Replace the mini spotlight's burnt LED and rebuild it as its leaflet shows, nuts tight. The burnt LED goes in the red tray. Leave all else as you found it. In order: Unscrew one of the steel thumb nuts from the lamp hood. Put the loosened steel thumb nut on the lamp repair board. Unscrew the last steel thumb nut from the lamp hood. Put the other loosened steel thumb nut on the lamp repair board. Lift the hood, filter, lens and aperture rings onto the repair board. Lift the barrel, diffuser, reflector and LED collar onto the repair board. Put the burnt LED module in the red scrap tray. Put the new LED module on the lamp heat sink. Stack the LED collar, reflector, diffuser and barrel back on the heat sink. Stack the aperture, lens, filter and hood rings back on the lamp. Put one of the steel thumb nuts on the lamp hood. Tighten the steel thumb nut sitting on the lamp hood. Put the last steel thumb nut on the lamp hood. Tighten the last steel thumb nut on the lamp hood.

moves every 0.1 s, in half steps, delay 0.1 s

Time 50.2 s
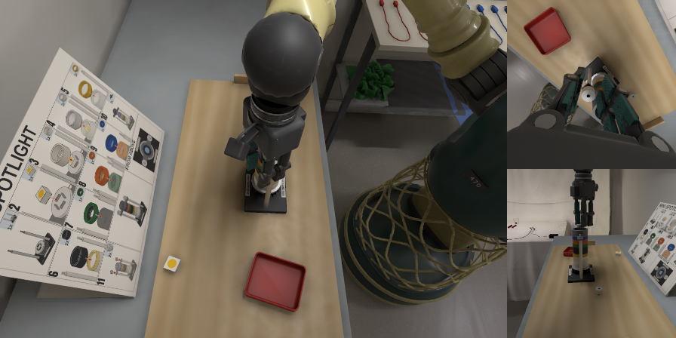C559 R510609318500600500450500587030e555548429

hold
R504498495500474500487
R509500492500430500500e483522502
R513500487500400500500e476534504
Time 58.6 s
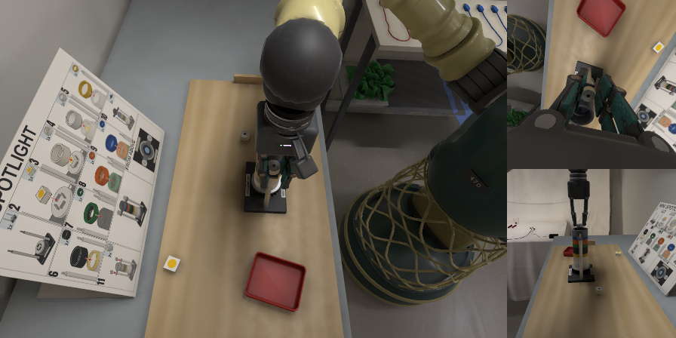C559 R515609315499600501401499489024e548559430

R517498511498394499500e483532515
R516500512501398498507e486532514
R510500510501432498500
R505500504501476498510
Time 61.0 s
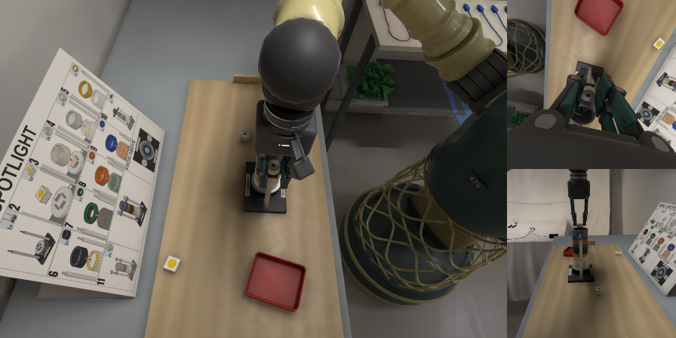C559 R515608315499600501400500493024e548558430

R518500509500392500500e484534513
R516500512500396500500e486532517
R510500510500424500500e491522511
R505500504501466498500e495510503
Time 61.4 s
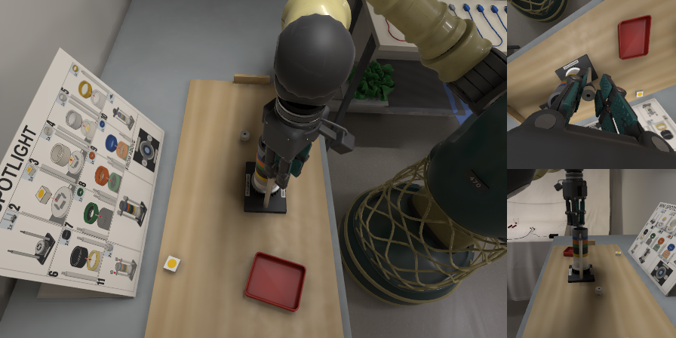C559 R518608317499600500437499422024e545566434

hold
hold
R503500500500500500490
R503498500
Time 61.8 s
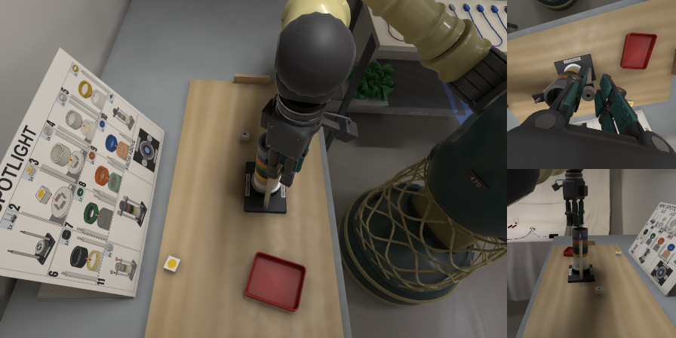C559 R518608318500600500450500414024e544567434

R503496500
R503494500
R503492500
R503490500
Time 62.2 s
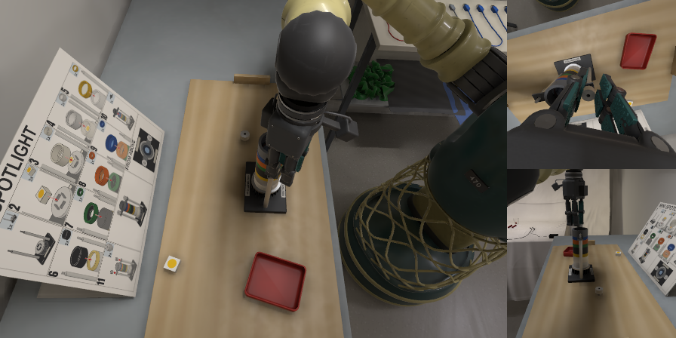C559 R518608318499600500450500413023e544567434

R501488498
R501486498
R503486500
R502490501
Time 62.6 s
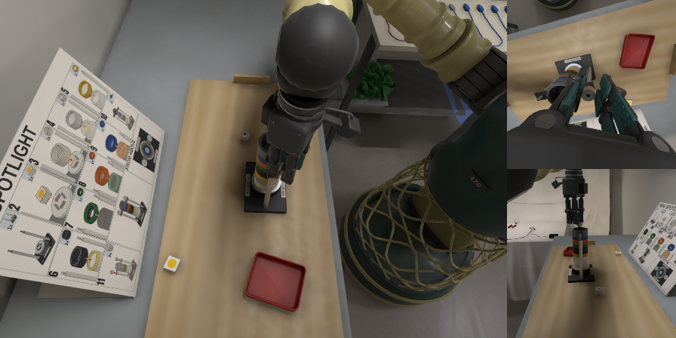C559 R519606318500600500450500413023e545566434

hold
hold
hold
R501496498500502500500
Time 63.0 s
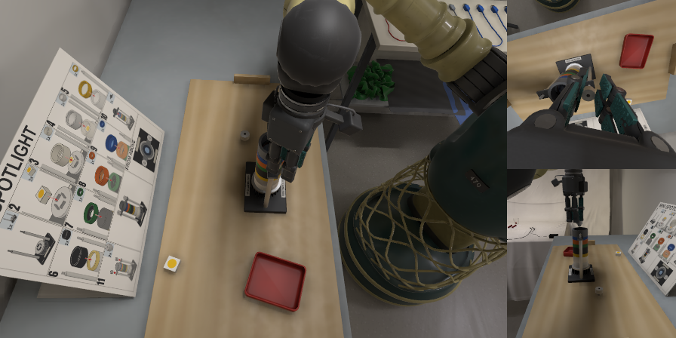C559 R519605318500600500450500414023e545565434

R504484495500506500500
R513474490500512500500
R537486473500524500500e507484482
R557512458500534500500e503484474
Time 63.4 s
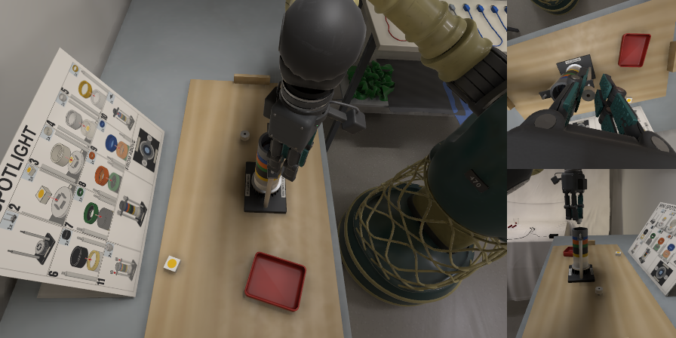C559 R520602317500600500445500416023e546563433

R559544455500542500500e501488473
R554568458498546499500e499494476
R543586468498552499500e495502481
R532594477498556499500e493504484
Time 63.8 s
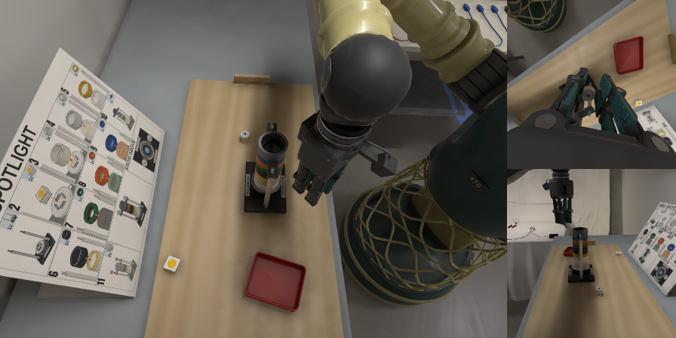C559 R532610308499600500423500436023e547560427

R524596483498556499500e491510485
R518598487500552500500e490514484
R510598490500548500500e488516486
R507592495498542499500e489516488
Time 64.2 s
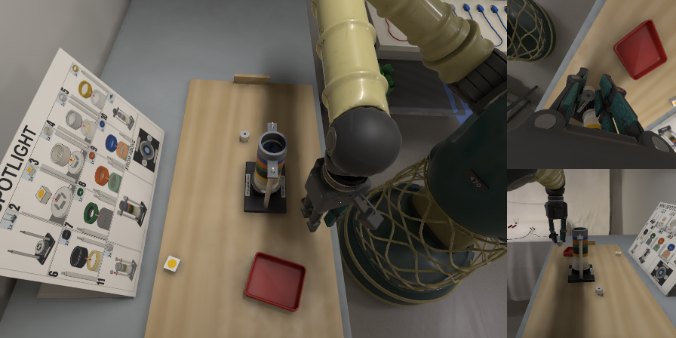C559 R537632304500600500404500473023e545562423

R504572498498532499500e491514493
R503552500500524500500e493510492
R500532500500514500500e495508493
R500520500e497506498
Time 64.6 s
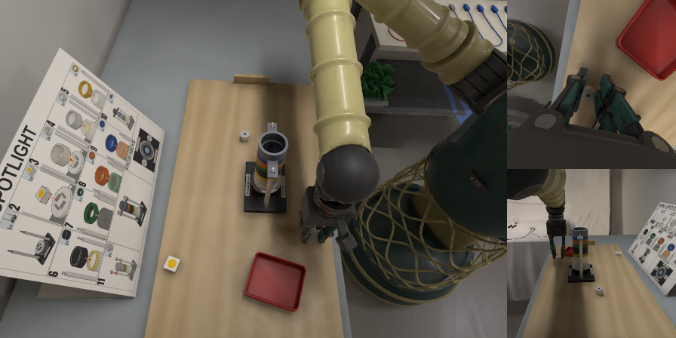C559 R538648303500600500400500499023e543565420

Re498504499
hold
hold
R501500498500500500516
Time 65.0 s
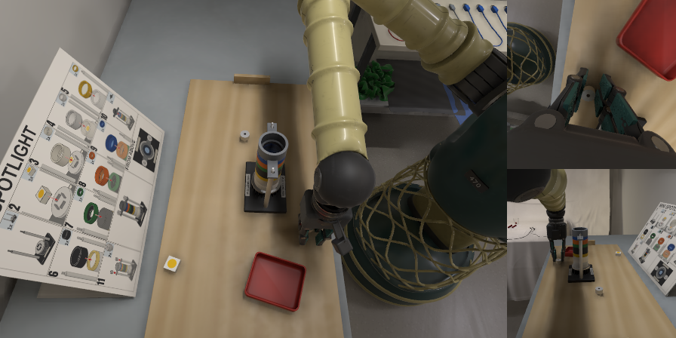C559 R538651303500600500400500501023e542566420

hold
hold
R500500500
R500488500
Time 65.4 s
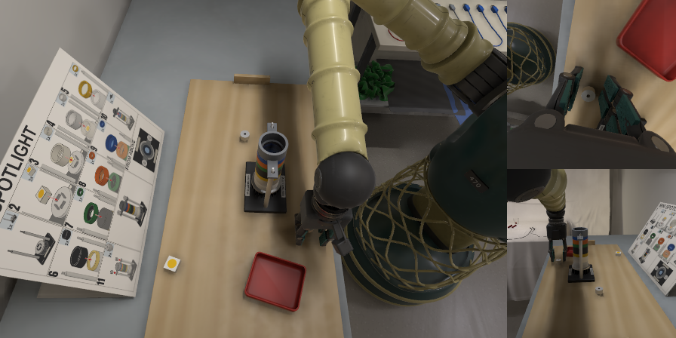C559 R538651303500600500400500501040e542566420

R500468500
R500440500e512478510
R499414502e517472514
R495398506500500500530e522466515
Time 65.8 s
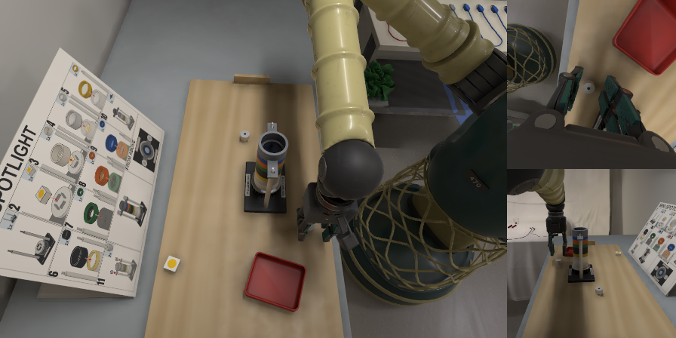C559 R538642303500600500400500501040e544563421

R494392511e523466516
R486394517e523468519
R480400525e522474523
R471406536e522480530
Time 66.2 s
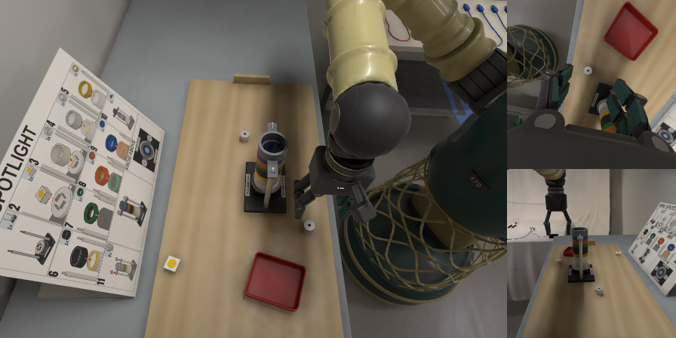C559 R536618306500600499400500501070e549556425

R462416551e518488538
R452438564e514500547
R441464573e507512555
R439490577e505520555
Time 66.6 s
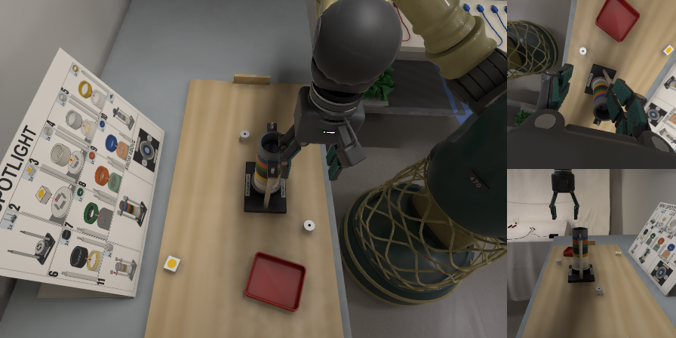C559 R527602318500600499400500501070e553554434

R447510570502498501500e503524551
R459518554e499524540
R473518534
R485514519
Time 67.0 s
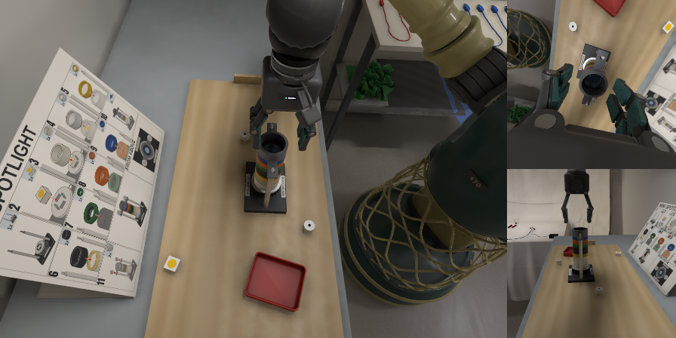C559 R516604332500600499400500500070e553559445

hold
hold
hold
hold
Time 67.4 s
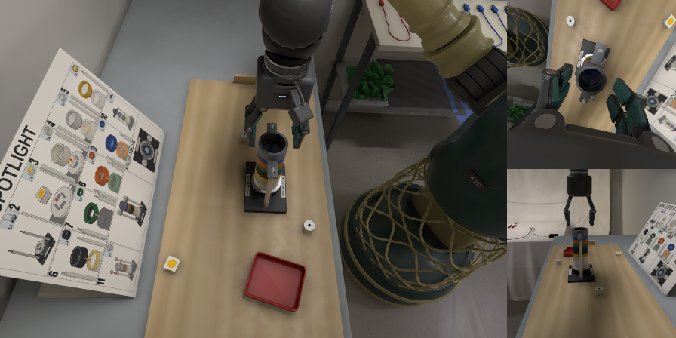C559 R514605334500600500400500500070e553560447

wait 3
R501516498500502500500
R501536498
R501558498
R501568498e487528507
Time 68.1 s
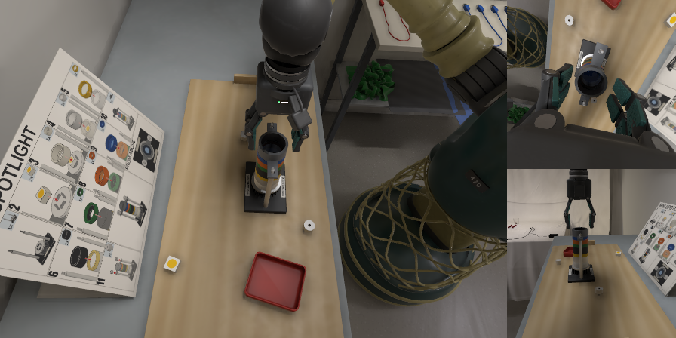C559 R515609334500600500400500501070e553561447

R500560500
R500544500
R503526500
R503516500
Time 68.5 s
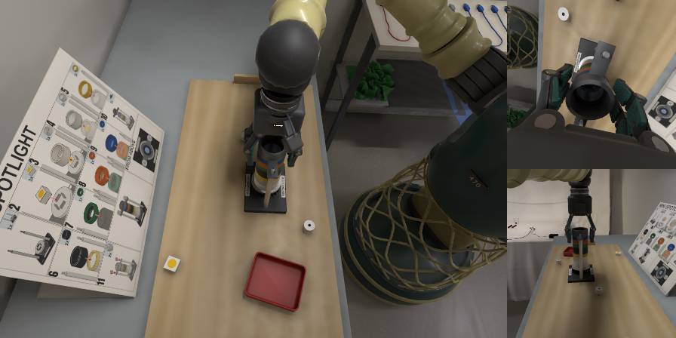C559 R514622334500600500400500501070e550565448

R500508500
hold
R500500500500500500472
hold
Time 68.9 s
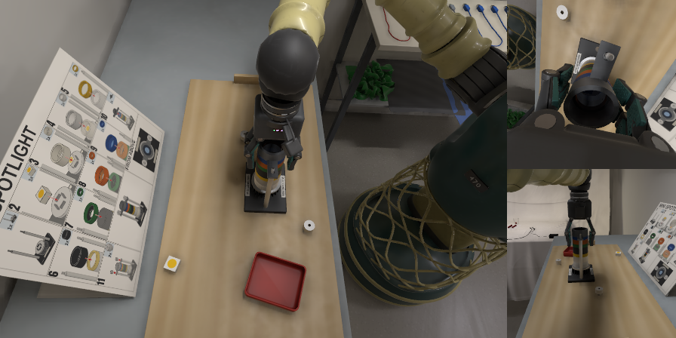C559 R515624334500600500400500501070e550566449

hold
hold
hold
hold
R501480498
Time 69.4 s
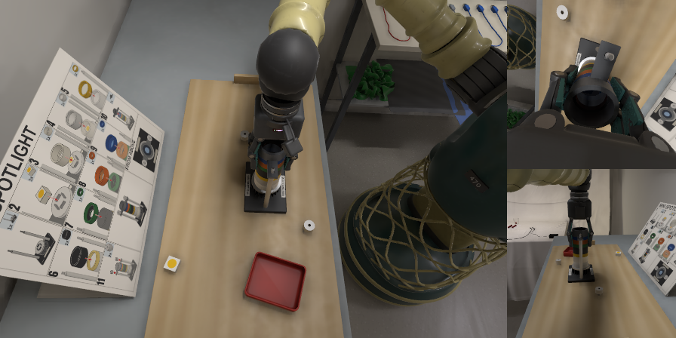C559 R515624334500600500400500501055e550566449

R501460498e504490498
R498442499e507486495
R491442498e506484492
R466466498500498500500
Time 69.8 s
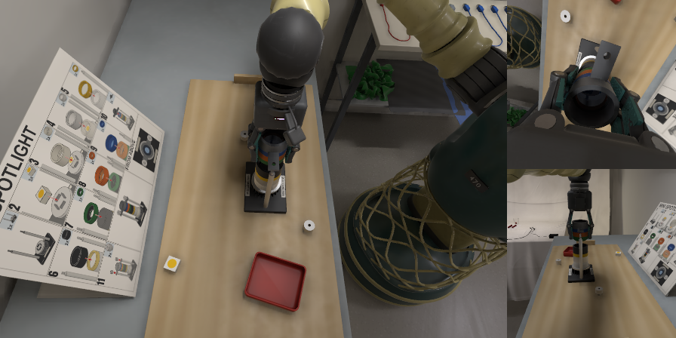C559 R514615334500600500400500501055e551564448

R440502495500494500500
R423534494500494500500
R420550495502494501500e474530474
R424560496500492503500e470538476
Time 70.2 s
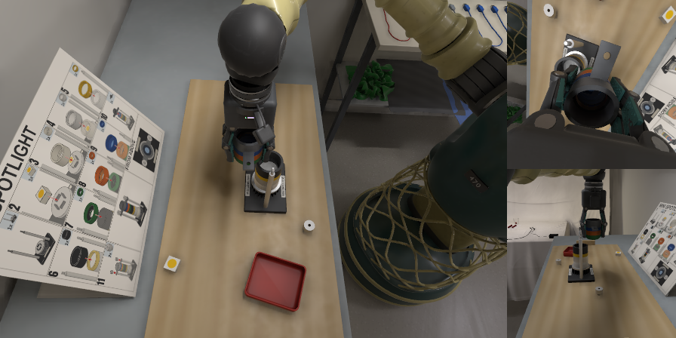C559 R500617333501600500400501498055e549565444

R430568495499492502500
R437576496499492502500
R444580496500494503500e477540481
R457584496500494503500e479542488
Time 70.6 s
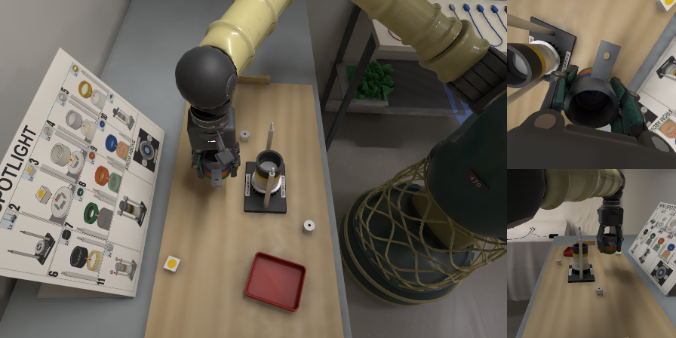C559 R485633332501600500400501492055e543573438

R468582498499494502500e482538493
R486566499e488526498
R496546499499498502500e493520502
R501528498
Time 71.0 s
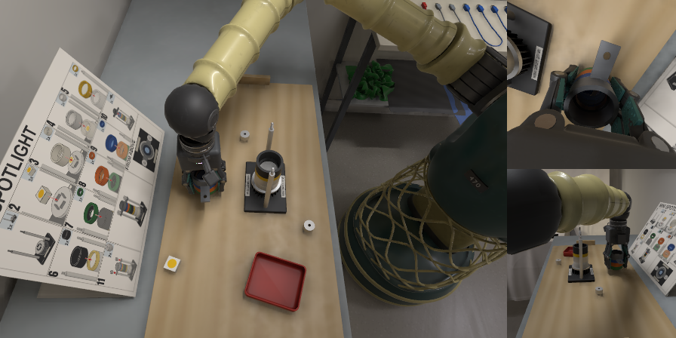C559 R479650332501600500401501488055e539581436

R503516500
R503506500
hold
hold
R500500500500500500515
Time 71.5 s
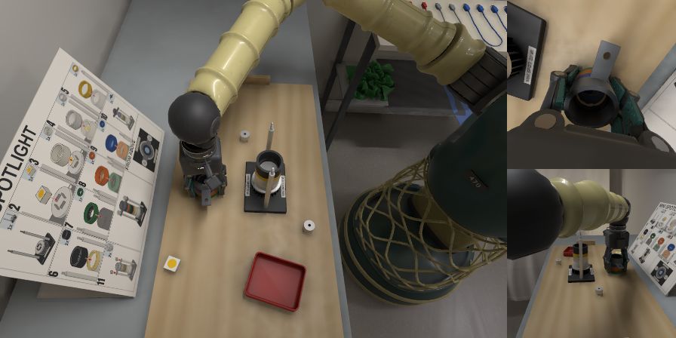C559 R479653332500600500401500488055e538582436

hold
hold
hold
R501496498
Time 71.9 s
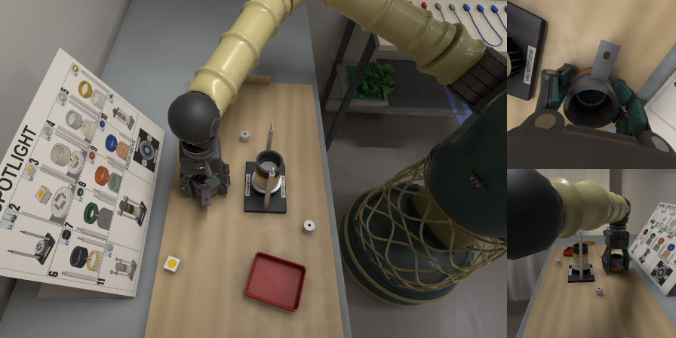C559 R479653332500600500401500488070e538583436

R501480498
R501458498
R503430500e508476499
R503408500e511470499
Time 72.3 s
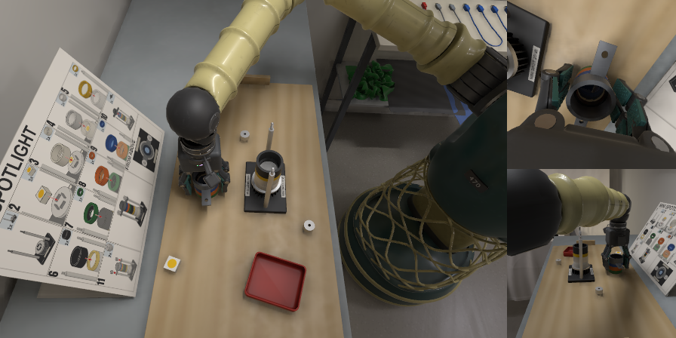C559 R479649332500600500401500488070e539580436

R503400500500496500500e514464496
R508398499500490500500e515462494
R524402499502484501500e517464498
R540406501502480501500e519466508
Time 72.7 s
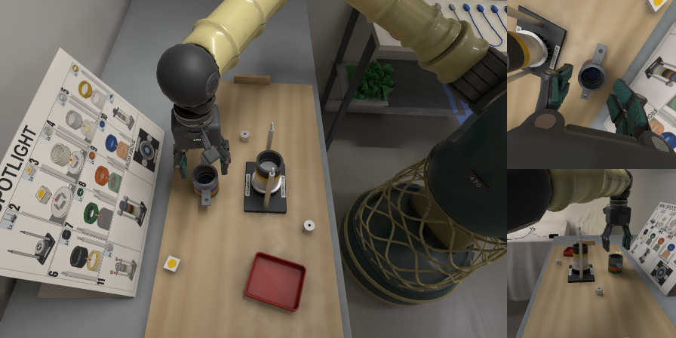C559 R480628332500600499401500484070e542573436

R560416502500474500500
R574430503501472498500
R584446503501470498500e522478527
R590462503501470498500e518488532
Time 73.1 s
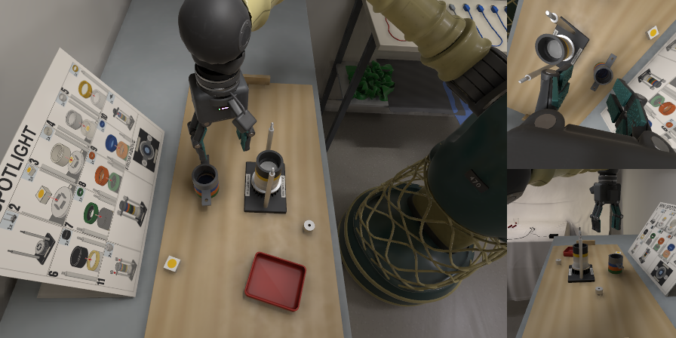C559 R492609333500600500406499466070e547566439

R587480506501472498500e515494530
R577494503500474500500e512498527
R553508501500478497500
R530516501500482497500
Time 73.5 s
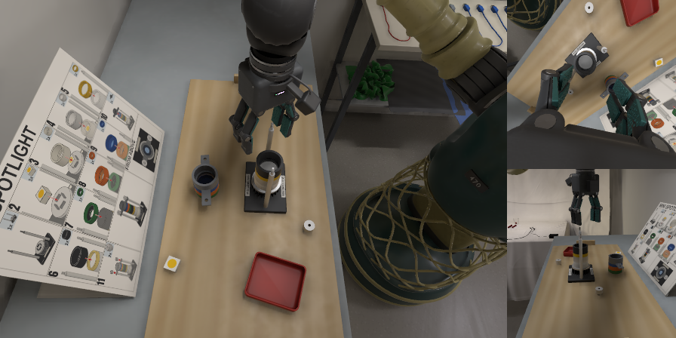C559 R511604334499600500415499447070e550564446

R511514499501490498500
hold
hold
hold
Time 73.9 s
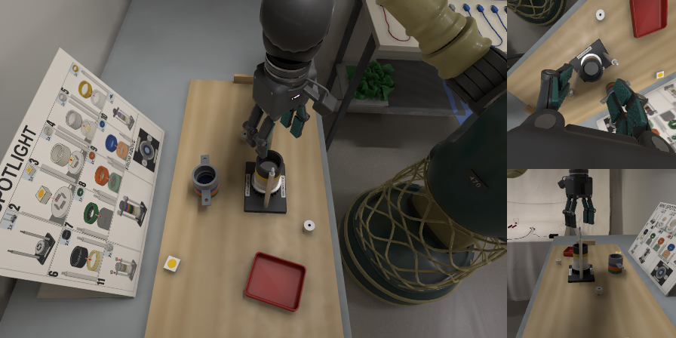C559 R515606334500600500420500440070e550565447

hold
hold
hold
R501522498
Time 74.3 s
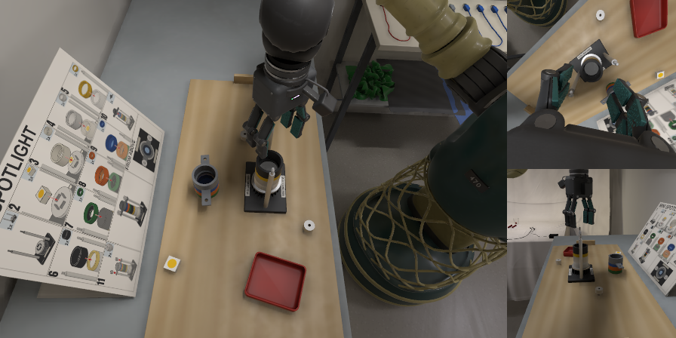C559 R515606334500600500420500440070e550565447

R501546498
R500574500e487532510
R500594500e483542512
R500604500e483542509
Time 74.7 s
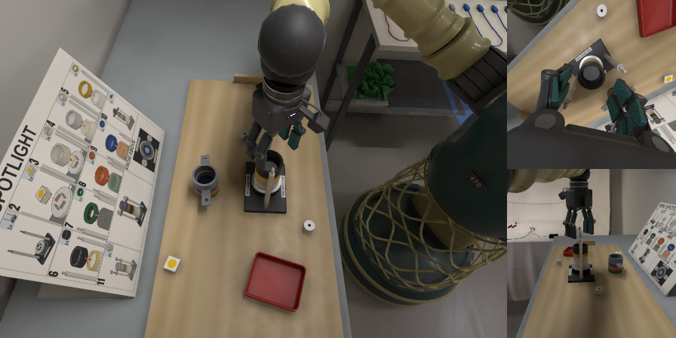C559 R515618334500600500420500440070e549568448

R500598500e485538509
R501578498
R501556498
R500534500
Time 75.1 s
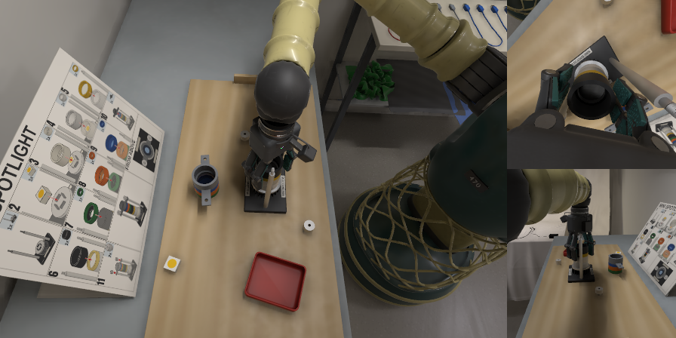C559 R515638333500600500420500440070e545576449

R500522500
hold
R501502498
R503498500498498499472
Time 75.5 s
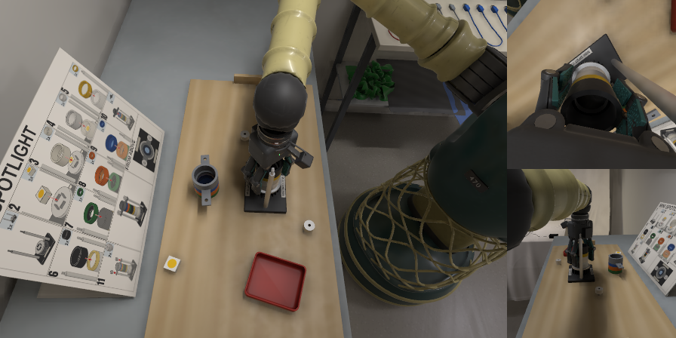C559 R514642334500600500420500440070e545578450

hold
R500500500500500500500
hold
hold
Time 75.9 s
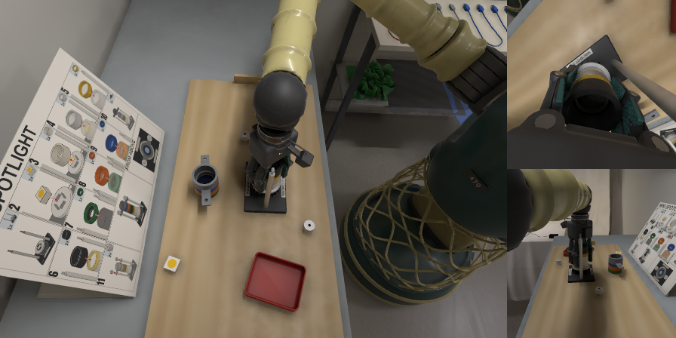C559 R515642334500600500420500439056e545578450

hold
R500478500
R501452498e506486499
R501420498e510476498
R501398498e514466496
